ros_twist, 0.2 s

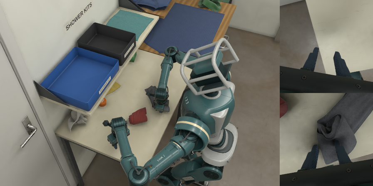R 300 -100 802, 4 -28 -96, 15 -95 28, 40. L 397 289 888, 6 -3 -100, -43 -90 0, 38. Base. Camera -55 982 2255, 28 -59 -76, -91 -41 -1

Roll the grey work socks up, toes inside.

right_twist: {linear: {x: 0.001, y: -0.005, z: -0.003}, angular: {x: 0.00, y: 0.00, z: 0.00}}
right_gripper: {position: 0.012}
left_twist: {linear: {x: 0.000, y: 0.000, z: 0.000}, angular: {x: 0.00, y: 0.00, z: 0.00}}
left_gripper: {position: 0.038}
cmd_vel: {linear: {x: 0.000, y: 0.000}, angular: {z: 0.00}}
